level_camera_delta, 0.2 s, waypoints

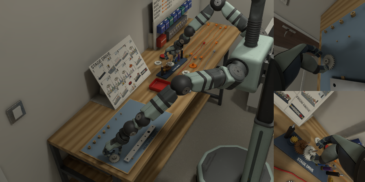R 151 1115 1755, 0 100 0, -78 0 63, 36, tips 12 15 104, 20 64 105, 5 64 105, -8 34 55. L -189 1156 991, 0 100 0, 100 0 5, 40, tips 12 -13 104, 20 -65 105, 5 -66 105, -9 -34 55. Base. Camera 1203, -4 62 79, 100 7 0

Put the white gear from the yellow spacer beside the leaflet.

R499507501500500500500t500499500m500500500r500500500 L499500500500500500501t500500500i500500500m500500500r500500500 B500500500
